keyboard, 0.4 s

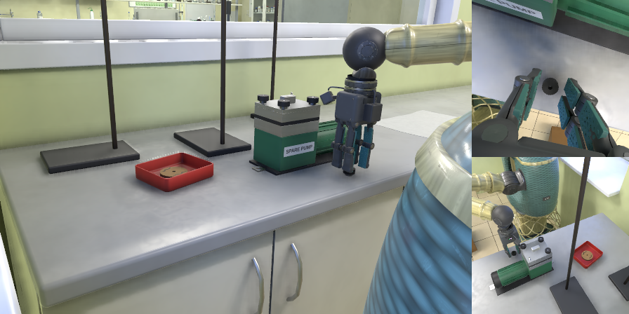R 255 283 827, -1 100 0, 83 1 56, 38. Camera 320, 1 32 95, 100 -2 0

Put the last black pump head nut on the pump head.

> f11 x38
